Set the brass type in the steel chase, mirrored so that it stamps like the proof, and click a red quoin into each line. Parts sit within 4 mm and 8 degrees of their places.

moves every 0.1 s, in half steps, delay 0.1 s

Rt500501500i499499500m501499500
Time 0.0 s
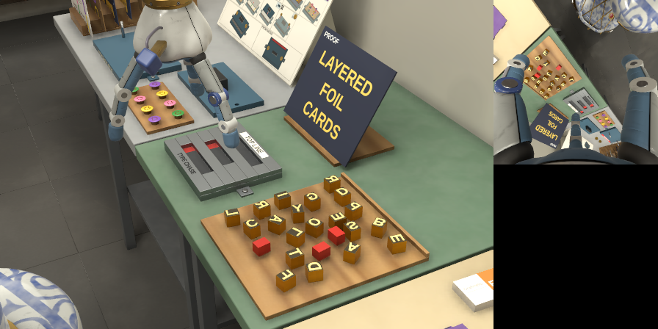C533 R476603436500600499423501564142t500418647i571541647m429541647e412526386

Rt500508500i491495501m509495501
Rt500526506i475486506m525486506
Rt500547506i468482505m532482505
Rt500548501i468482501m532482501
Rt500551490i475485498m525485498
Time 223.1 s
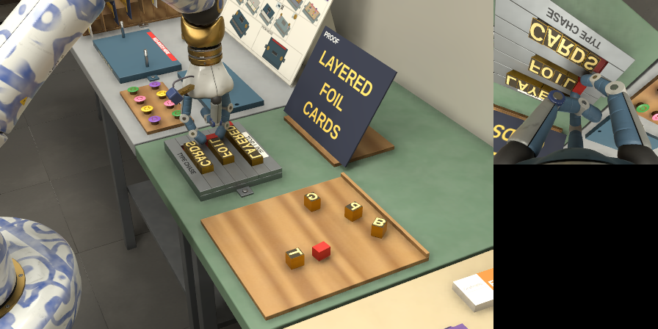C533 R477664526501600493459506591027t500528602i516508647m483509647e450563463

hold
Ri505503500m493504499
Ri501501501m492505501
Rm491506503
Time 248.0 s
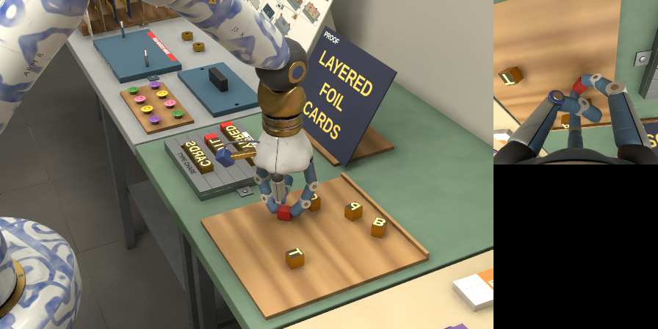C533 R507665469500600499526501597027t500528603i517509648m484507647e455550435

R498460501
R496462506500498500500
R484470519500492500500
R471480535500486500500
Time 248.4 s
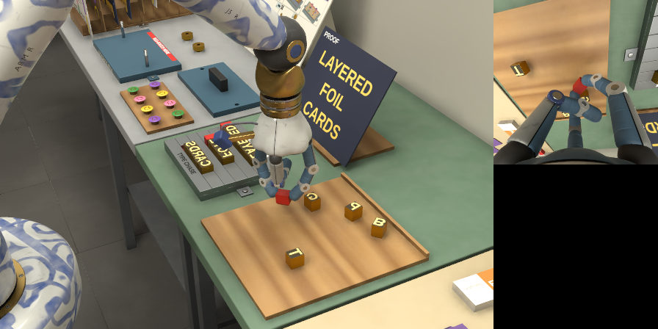C533 R507657470500600500524500597027t500528603i517509648m484507647e452547433

R453488560500478500500
R439494579501470502500
R432496588500468500500e488500529
R430498589500468500500
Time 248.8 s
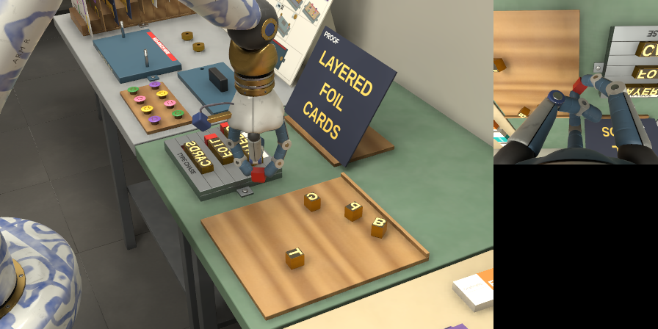C533 R496655484500600500506500600027t500528603i517509648m484507647e448545437

R430500589500468500500
R430500589501466502500
R432502588501466502500
R431502586500468500500
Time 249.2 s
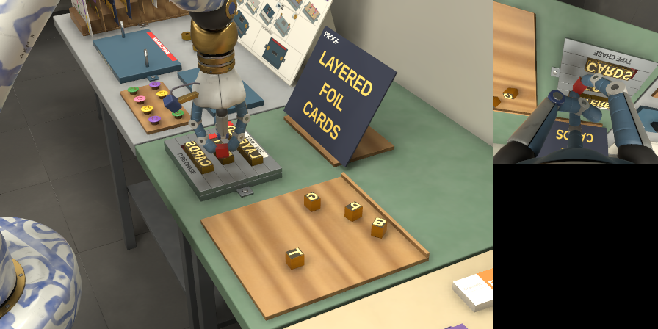C533 R481655504500600499481501598027t500528603i517509648m484507647e445546445

R436506582502470499500
R443508573502472499500
R458510552501480502500
R474510532501488502500
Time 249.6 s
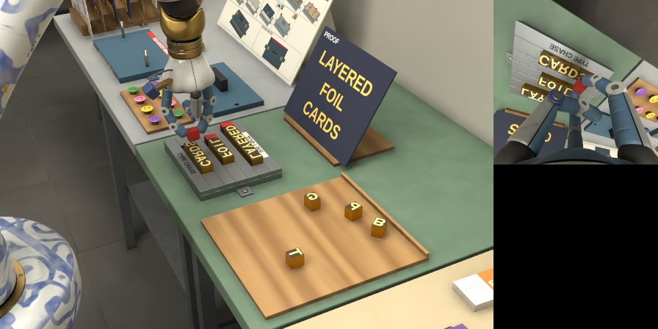C533 R468657521500600499461501592027t500528603i517510648m484507647e443550455

R489506515
hold
R502498499502500499500
R501498497
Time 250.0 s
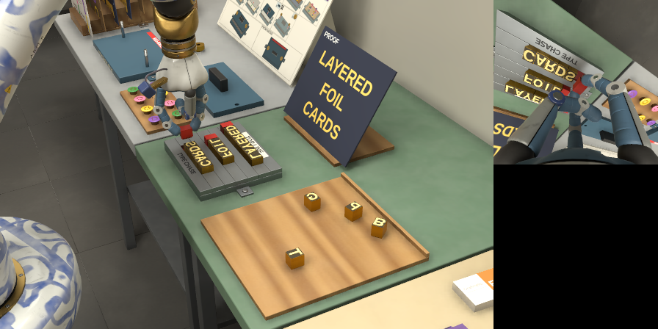C533 R466658524500600500457500590027t500528603i517510648m484507647e443552458

hold
R500500500
R501500502494490502500
R500500504488482503500
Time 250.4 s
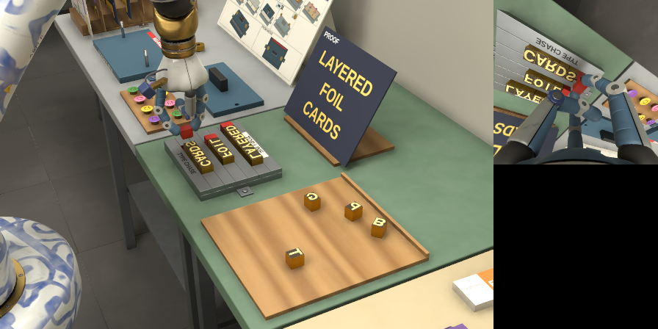C533 R466658524500600500456500590027t500528603i517510648m484507647e443552458

R499504503492486501500
R500508500
R502516495
R503522497
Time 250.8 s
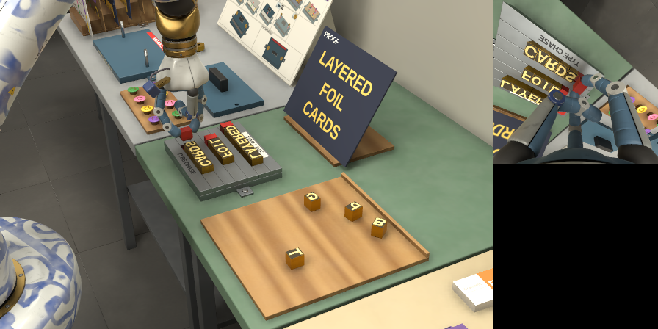C533 R466659524499600495449504586027t500528603i517510648m484507647e444555460

R501520497
R499516498
R500512500
R500508500
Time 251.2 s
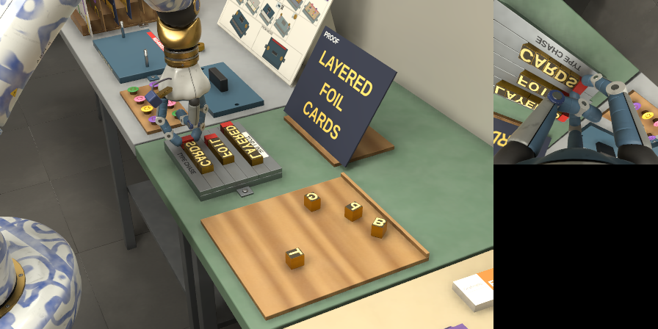C533 R466663523499600495449504586027t500528603i517510648m484507647e445556461

R500504500
hold
hold
Ri505503500m493504500
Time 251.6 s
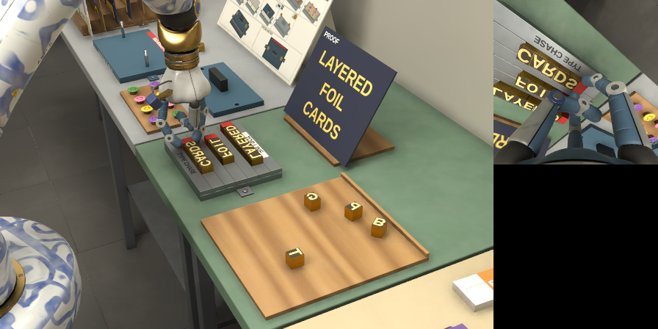C533 R466664523499600495449504586027t500528603i517510648m484507647e445557461

Ri507504500m494503499
Rm494503499
Rm496503500
Ri500500499m499502501
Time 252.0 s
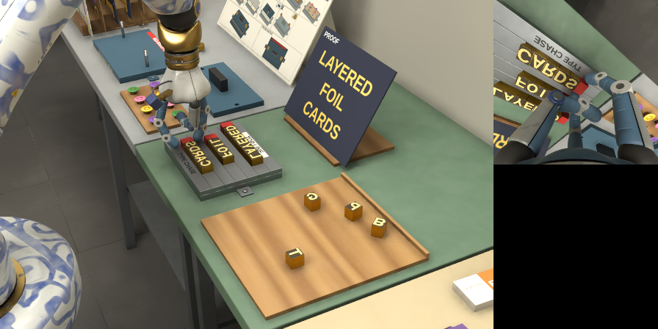C533 R466664523499600495449504586036t500528603i523513648m478510646e445557461

hold
Ri498499499m501501500
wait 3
R498490501502506499500
R496482502506510498500
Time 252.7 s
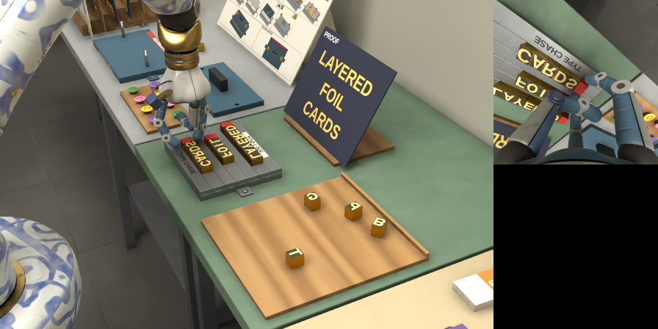C533 R466664523499600495449504586036t500528603i521512647m478512646e445557461

R496478502506512500500
R499478503506510500500
R501488502504506498500
hold
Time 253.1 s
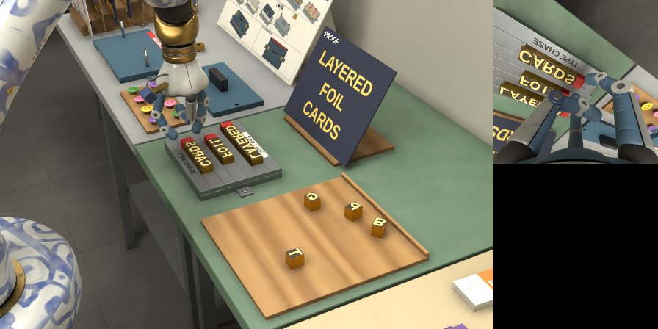C533 R465660524500600499456501590036t500528603i521512647m478512646e443553459

hold
Ri494496501m506497501
Ri494497501
Ri494497501m506497501
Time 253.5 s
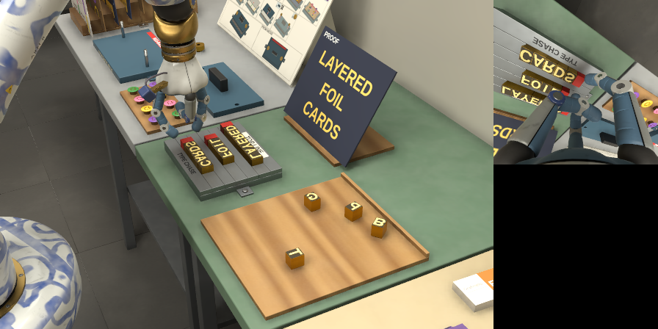C533 R465660524500600500457500590035t500528603i520512647m479512647e443553459

Ri494496500m506497501
Ri493496499m507496500
Ri494496499m507496499
hold
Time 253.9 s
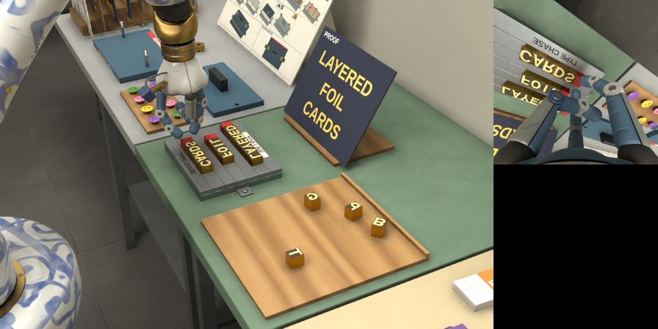C533 R465660524500600500457500590023t500528603i513507648m486508648e443553459

hold
hold
hold
R498504501
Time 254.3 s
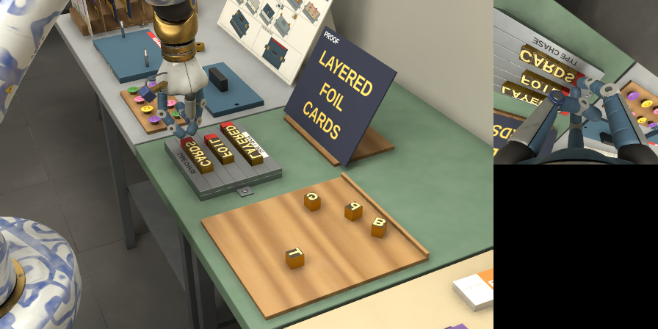C533 R465660524500600500457500590017t500528603i509505647m491505647e443553459

R498510501t500499497
R500514500
R500516500
R500518500t500500499
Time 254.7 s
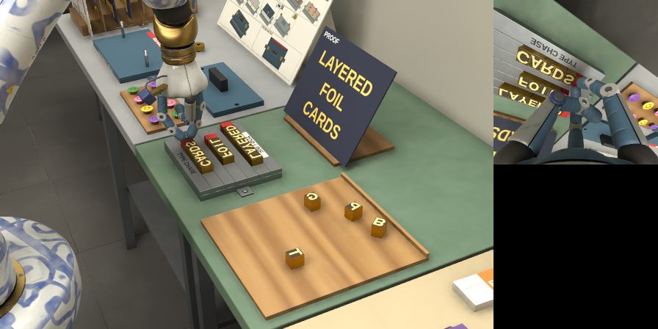C533 R465662524500600500457500590016t500528600i509505647m491505647e443554460

R502524499i499501500
R501530497
R501536497t500500501i498504502m501504502
R503540497t500500502i497506502m501506503
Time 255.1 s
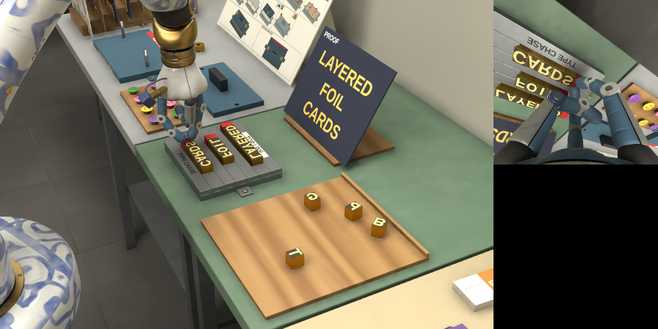C533 R465662525501600501457499590015t500528599i509503645m491503645e444554460

R503544497i494507501m503507502
Ri492508501m505508502
R503542497
R503532497
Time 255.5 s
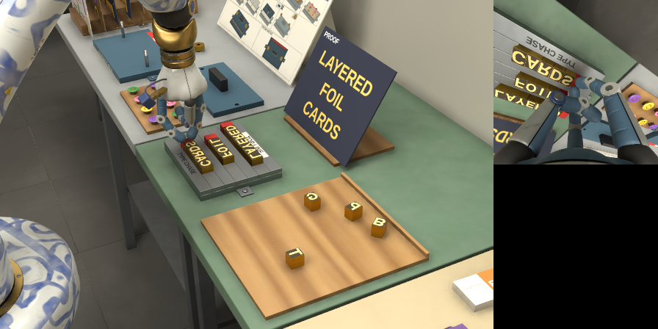C533 R465662525501600502457499590015t500528601i509503645m491503645e444554460

R503520497
R499506498
R499492498
R503484501t500500499i505498501m497499501
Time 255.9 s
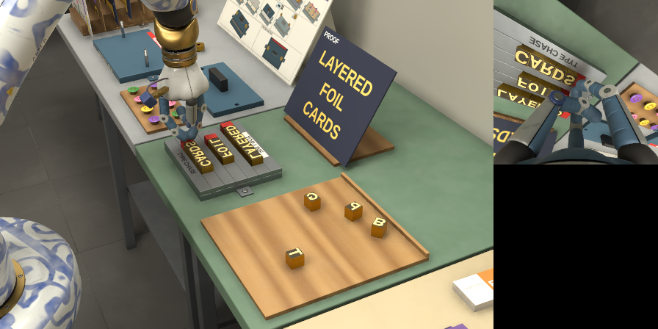C533 R466662524501600500457500590014t500528601i505506646m493506646e444554460

R510478503i504496499m498496499
R521480504t500501500
R533490508t500500501m500499499
R541500509
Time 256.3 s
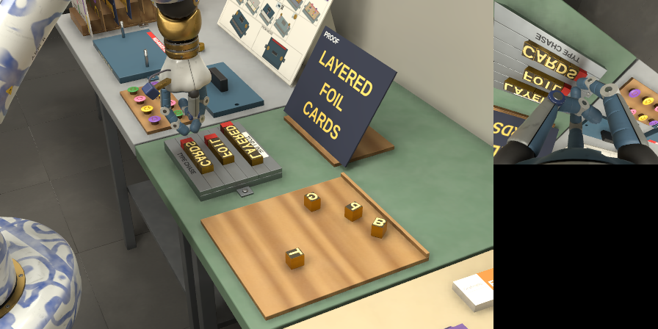C533 R468658525500600500457500590016t500528601i509505646m491505647e444554459

R538506508t500499498i499500500
R528508506
R516508502
R507506501
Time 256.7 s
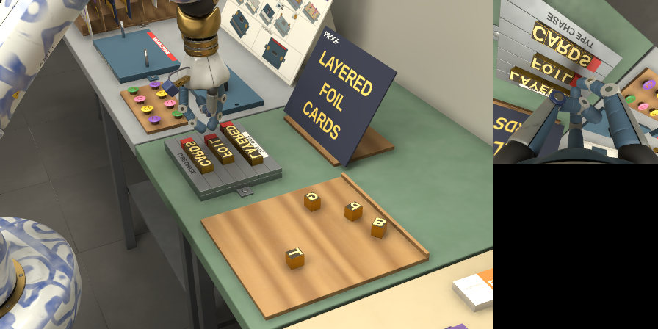C533 R475659526500600499457501590015t500527599i509505646m491505646e447558460

hold
hold
Rt500500501
Rt500501502
R500504500t500501502
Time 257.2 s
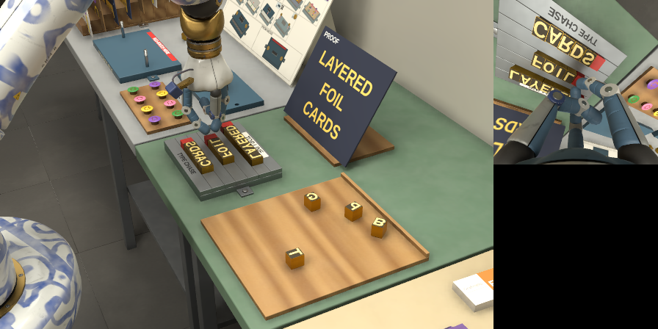C533 R476660527500600500457501590015t500527600i508505646m491505646e448558461

R500510500
R500516500t500499498
R500518500
R500518500
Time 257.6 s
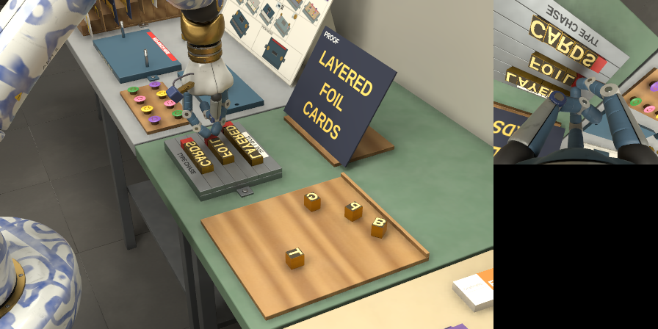C533 R476662527500600500457500590015t500528600i508504646m491504646e448559461

R499524498i501501501m500501501
R499532498i501502502m500503502
R501536497i501503503m502504502
R501540497t500501501i499504502m504505501
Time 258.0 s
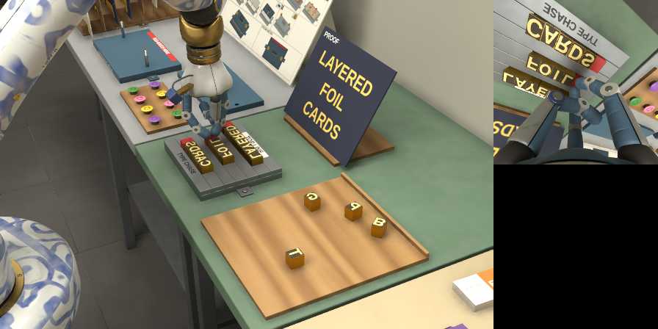C533 R476663527501600501457499590014t500527599i508503645m491503645e448559462

R501544497t500501502i497505502m506506501
Rt500501502i495507502m507508501
R502542495496500502500
R500534496
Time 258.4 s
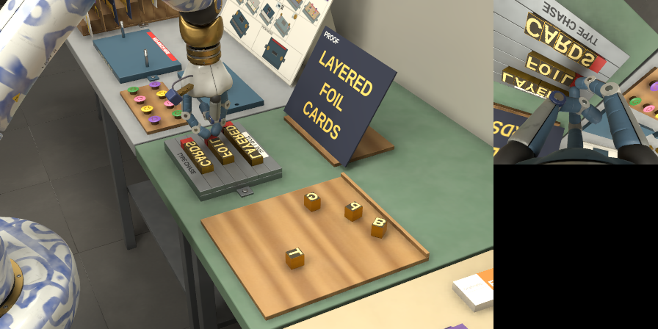C533 R476663527501600502457499590014t500528601i508503645m493503645e449560461

R501520497
R504506498
R503494501
R504484505t500499499i503500501m495499501
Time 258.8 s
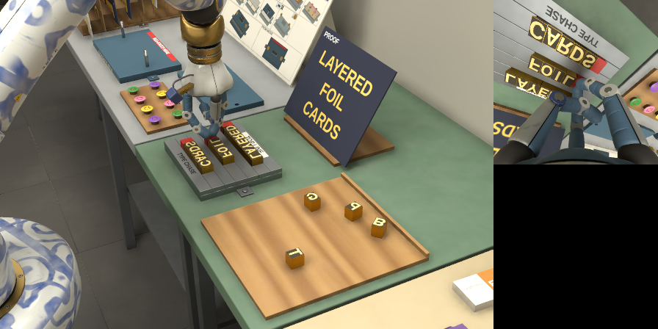C533 R476662526500600500457500590015t500528601i507506647m495507646e448559461

R506478510m496496500
R514480523i501497499
R521490535t500500501
R527500539t500501502
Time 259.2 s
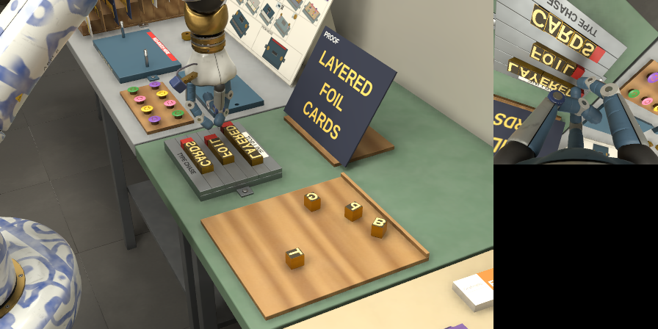C533 R479658530500600500457500590016t500528600i509505647m491505647e448560462

R525506535t500501501
R517508526t500500498
R509508516
R505506507t500499498
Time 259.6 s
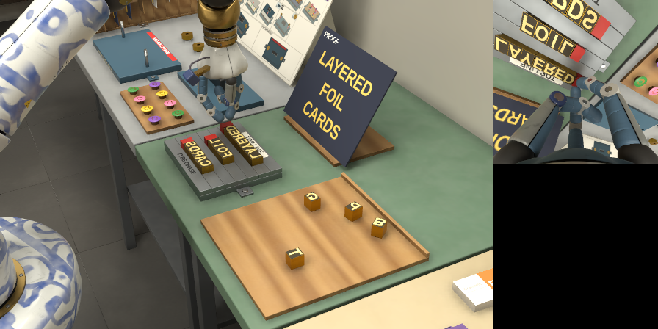C533 R483659537500600500457500590016t500528600i509505647m491505647e450568467

hold
R500500500
Rt500500501
R500500500
R500506500t500501502
R500512500
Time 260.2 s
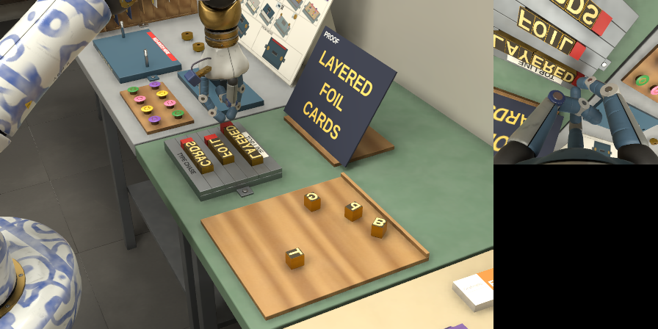C533 R484660537500600500457500590016t500528600i509505647m491505647e450569468

R500516500
R500516500t500499498
R500518500m500501500
R500526500i499501500m501501500
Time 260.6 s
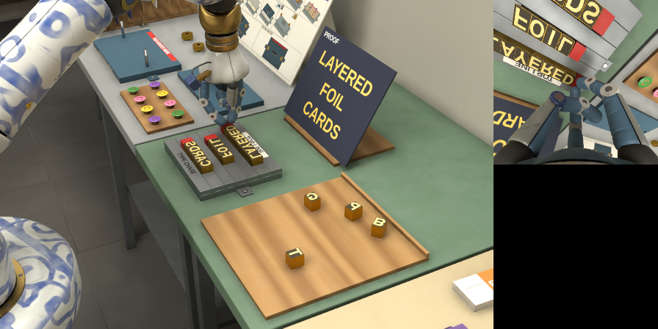C533 R483662538500600500457500590016t500528601i509504647m491504647e451570469

R502532499m501503501
R502536499i498504502m501505502
R501542497i495505502m502507503
R503544497t500501501i492506500m503508502
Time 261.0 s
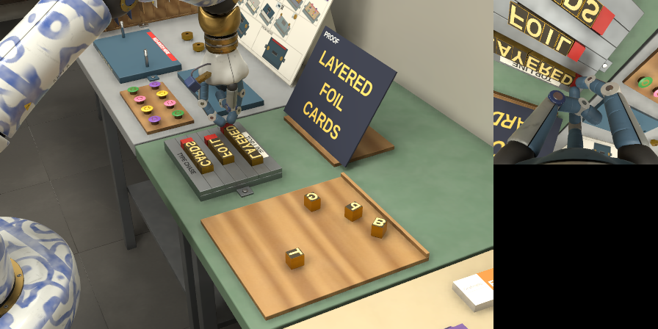C533 R483663538501600501457499590015t500527599i510503645m491503645e451570469

R503546497496498502500t500501502i490506500m505510502
R504544498
R501534497
R498520496
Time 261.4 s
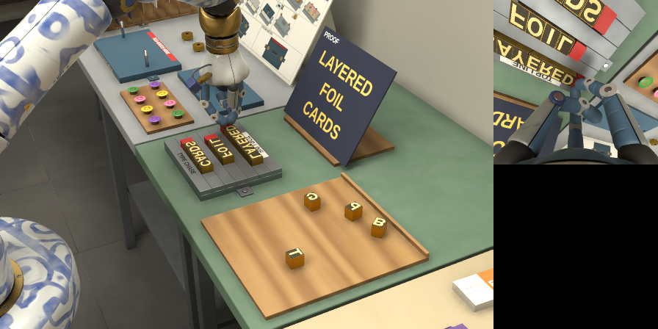C533 R484663538501600502457499590012t500528601i505504644m493504645e451571469

R497506499
R497494499
R498486501t500499498i505499501m498499501
R498482501t500499499i504497500
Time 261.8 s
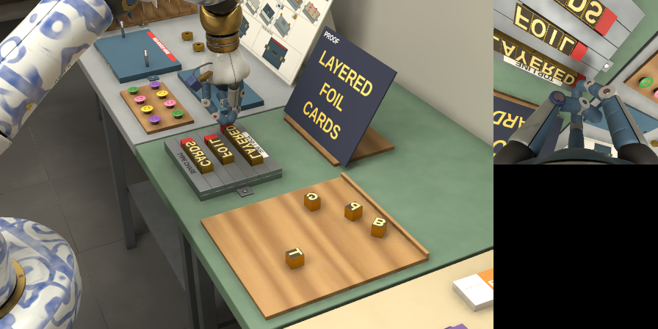C533 R484662537500600500457500590016t500528601i505508647m492508648e451570468

R500482500
R500486500t500500501
R500492500m501500499
Rt500501502
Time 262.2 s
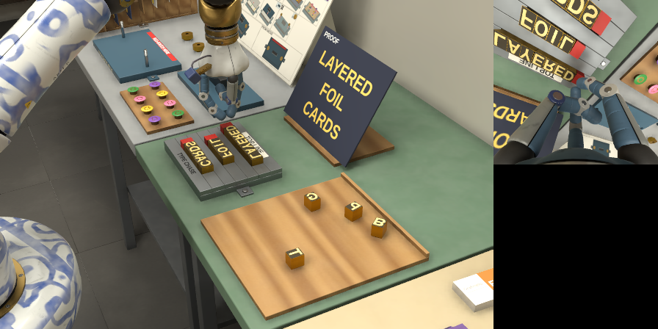C533 R484658538500600500456500590016t500527600i508505647m491505647e450568468

Rt500501501
Rt500500498
R500498500t500492517
R500490500t500463542i505503499m495503500
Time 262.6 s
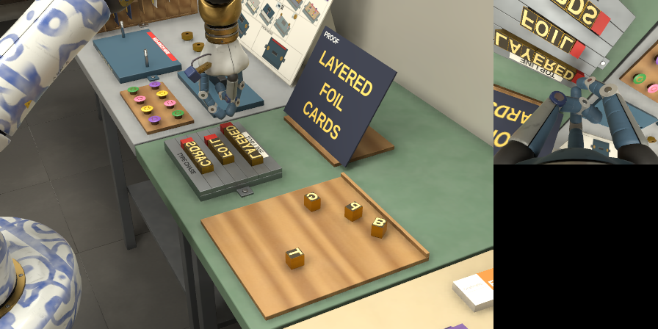C533 R484658538500600500456500590015t500528601i509505647m492505646e450568468

R499478498t500457541i510505499m490505500
R496462495t500459525i514508500m486508500
R494450491t500471508i516509500m484509500
R490438487t500477502i516510500m483510500
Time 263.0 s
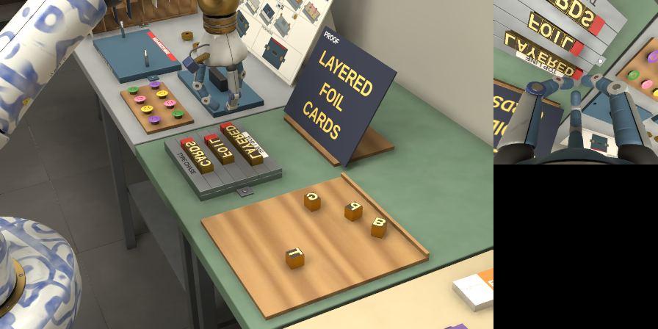C533 R483652537500600500456500590024t500483645i519511646m482511646e449566467

R484434481t500480501i516510500m483510500
R479436476t500481500i516510500m484509500
R479442474t500480501i517509500m484509500
R482454477t500480500i517509500m484509500
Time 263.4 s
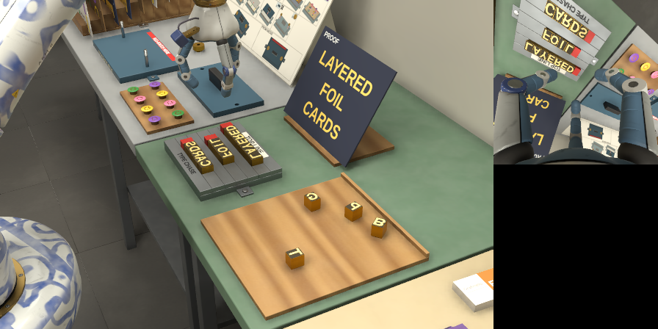C533 R479638533500600500456500590071t500457646i538522647m462522646e446557462

R486466482t500481500i517509500m483510500
R488478487t500482500i516509500m483510500
R492486490t500482500i516509500m484509500
R496492495t500483500i515509500m485509500
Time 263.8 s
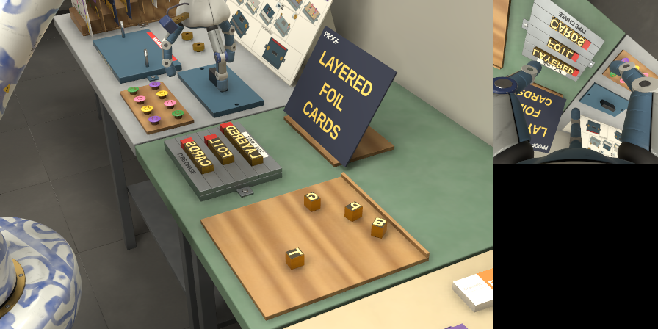C533 R477631529500600500456500590119t500432647i558533647m442534647e442551457

hold
hold
hold
hold
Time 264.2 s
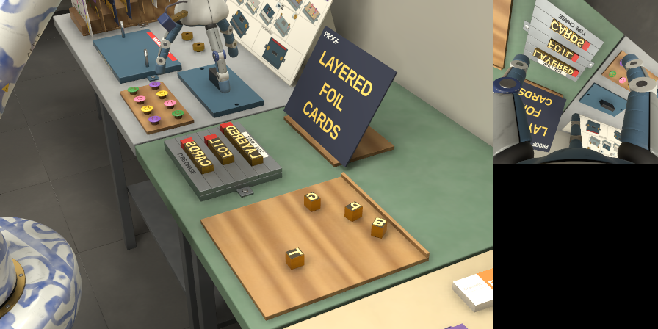C533 R476631529500600500456500590142t500418647i571541647m429541647e442551457

hold
hold
hold
hold
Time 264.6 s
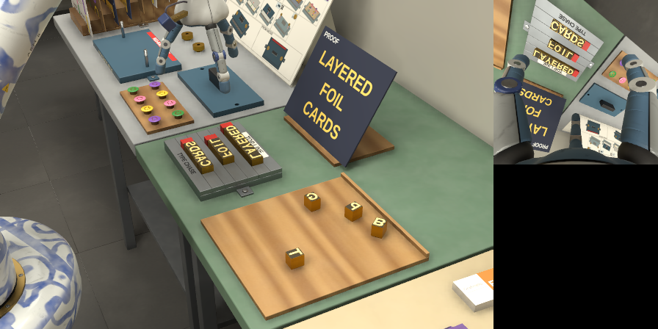C533 R476631529500600500456500590142t500418647i571541647m429541647e442551457

hold
hold
hold
hold
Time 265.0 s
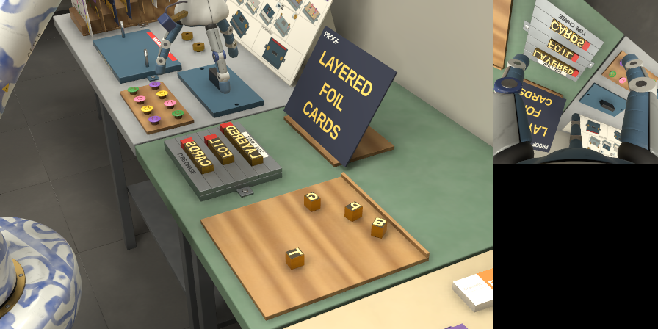C533 R476631529500600500456500590142t500418647i571541647m429541647e442551457

done
